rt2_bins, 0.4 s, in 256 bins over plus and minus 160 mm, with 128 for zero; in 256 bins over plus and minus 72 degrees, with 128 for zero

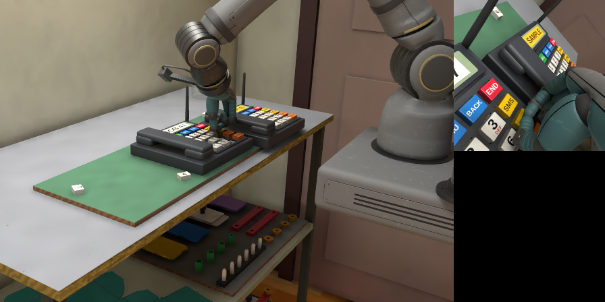R 401 133 748, 1 0 -100, -2 -100 0, 0, tips 14 32 89, 16 43 89, 6 36 62. Base. Camera -121 992 1094, 47 -80 -36, -85 -52 4

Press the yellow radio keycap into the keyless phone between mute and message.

0 130 127 150 128 128 130 193 128 114 129 126 145 128 128 128 128 128 128 128
